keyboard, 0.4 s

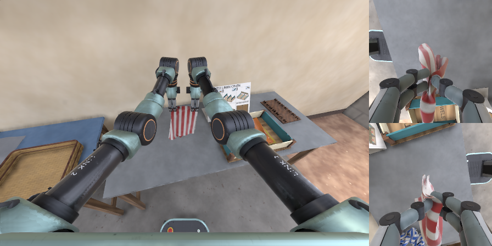R 55 467 532, 0 100 -3, -1 -3 -100, 0, tips 0 -5 142, 12 8 145, -12 8 144. L -64 467 533, 0 100 -3, -1 3 100, 1, tips 0 9 143, 12 -9 145, -12 -9 144. Base. Head 0 48. Camera 836, 0 74 67, 100 0 0

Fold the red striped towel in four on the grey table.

L> x1 B -5 -125 2.8
